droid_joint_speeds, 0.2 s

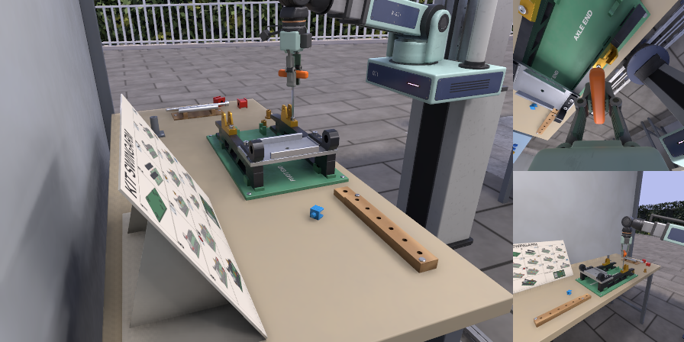R joints -14 101 41 41 1 -101 64, 565 127 1007, -1 1 -100, -77 -64 0, 16. Torso joints 642. Base. Camera 1015 1127 1237, -28 -86 -43, -95 33 -3

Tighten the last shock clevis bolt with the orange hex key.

[0.00, 0.00, -0.001, -0.001, 0.00, 0.04, 1.98, 1.00, 0.000, 0.000, 0.000, 0.00]
